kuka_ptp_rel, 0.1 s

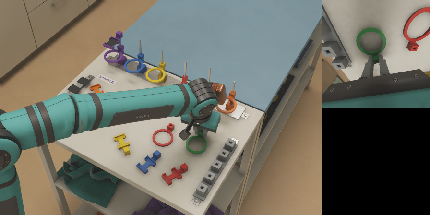R joints 9 2 106 11 60 -44, 710 -65 29, 22 13 -97, -51 86 0, 16. Camera 101 -671 1089, 40 54 -74, 80 -60 -1

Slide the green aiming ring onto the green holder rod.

PTP_REL {A1 -1.20, A2 0.65, A3 -2.93, A4 -0.69, A5 1.83, A6 2.76}
GRIP(10.2)
